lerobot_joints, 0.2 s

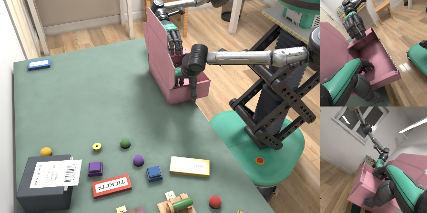R joints 27 28 -19 81 104 -77 -81, 477 -99 870, 3 59 -81, 4 81 59, 76, tips 16 3 125, 21 93 126, 4 95 125, -12 92 122, -28 93 108. L joints 73 35 -86 75 -77 58 126, 515 91 822, -6 8 -99, -8 99 9, 84, tips 15 3 124, 21 -96 125, 4 -96 125, -13 -97 122, -27 -97 106. Torso joints 275. Base. Camera 886 799 1482, -26 -69 -68, -93 36 0
{"right_j1.pos": 26.9, "right_j2.pos": 28.5, "right_j3.pos": -18.8, "right_j4.pos": 81.4, "right_j5.pos": 104.1, "right_j6.pos": -77.1, "right_j7.pos": -80.7, "right_grip.pos": 79, "right_thumb_x.pos": 15.8, "right_thumb_y.pos": 3.3, "right_thumb_z.pos": 125.3, "right_index_x.pos": 21.0, "right_index_y.pos": 93.3, "right_index_z.pos": 126.2, "right_middle_x.pos": 3.9, "right_middle_y.pos": 95.3, "right_middle_z.pos": 125.4, "right_ring_x.pos": -12.5, "right_ring_y.pos": 92.1, "right_ring_z.pos": 121.7, "right_little_x.pos": -27.7, "right_little_y.pos": 93.2, "right_little_z.pos": 107.8, "left_j1.pos": 73.4, "left_j2.pos": 35.2, "left_j3.pos": -85.6, "left_j4.pos": 74.8, "left_j5.pos": -77.3, "left_j6.pos": 58.5, "left_j7.pos": 125.6, "left_grip.pos": 87, "left_thumb_x.pos": 14.7, "left_thumb_y.pos": 2.5, "left_thumb_z.pos": 124.3, "left_index_x.pos": 21.4, "left_index_y.pos": -96.2, "left_index_z.pos": 125.5, "left_middle_x.pos": 3.9, "left_middle_y.pos": -96.1, "left_middle_z.pos": 124.8, "left_ring_x.pos": -12.6, "left_ring_y.pos": -96.9, "left_ring_z.pos": 121.5, "left_little_x.pos": -27.4, "left_little_y.pos": -96.9, "left_little_z.pos": 106.2, "t1.pos": 275.3, "forward.pos": 0.0, "left.pos": 0.0, "turn_left.pos": 0.0}

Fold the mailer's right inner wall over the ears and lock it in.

{"right_j1.pos": 30.7, "right_j2.pos": 29.4, "right_j3.pos": -22.9, "right_j4.pos": 81.5, "right_j5.pos": 98.8, "right_j6.pos": -77.4, "right_j7.pos": -75.7, "right_grip.pos": 75, "right_thumb_x.pos": 15.2, "right_thumb_y.pos": 5.4, "right_thumb_z.pos": 125.3, "right_index_x.pos": 21.0, "right_index_y.pos": 91.9, "right_index_z.pos": 126.2, "right_middle_x.pos": 3.8, "right_middle_y.pos": 94.2, "right_middle_z.pos": 125.4, "right_ring_x.pos": -12.5, "right_ring_y.pos": 90.7, "right_ring_z.pos": 121.7, "right_little_x.pos": -27.7, "right_little_y.pos": 92.7, "right_little_z.pos": 108.4, "left_j1.pos": 73.3, "left_j2.pos": 33.1, "left_j3.pos": -86.8, "left_j4.pos": 72.2, "left_j5.pos": -78.1, "left_j6.pos": 59.5, "left_j7.pos": 126.1, "left_grip.pos": 97, "left_thumb_x.pos": 14.8, "left_thumb_y.pos": 2.4, "left_thumb_z.pos": 124.3, "left_index_x.pos": 20.8, "left_index_y.pos": -96.4, "left_index_z.pos": 125.5, "left_middle_x.pos": 2.1, "left_middle_y.pos": -114.6, "left_middle_z.pos": 124.0, "left_ring_x.pos": -12.6, "left_ring_y.pos": -97.1, "left_ring_z.pos": 121.5, "left_little_x.pos": -27.4, "left_little_y.pos": -97.0, "left_little_z.pos": 106.4, "t1.pos": 274.7, "forward.pos": 0.0, "left.pos": -0.1, "turn_left.pos": 0.0}
